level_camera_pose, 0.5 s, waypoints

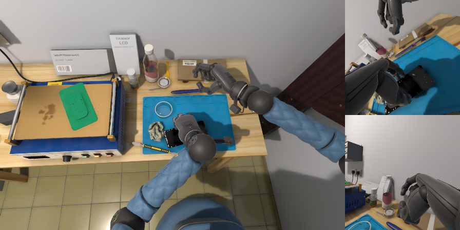R 98 588 383, -74 64 19, -23 -51 83, 5, tips 17 32 107, 25 62 109, 6 44 75, -13 40 66. L 75 693 229, 0 100 0, 29 0 -96, 50, tips 16 -14 123, 27 -80 125, 6 -82 125, -15 -75 121. Camera 728, 3 92 39, 100 -3 0
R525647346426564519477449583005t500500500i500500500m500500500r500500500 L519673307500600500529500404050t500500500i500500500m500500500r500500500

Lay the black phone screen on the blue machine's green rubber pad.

Rm500500499 L483640321500600500473500404035t501490499i500506499m500503499
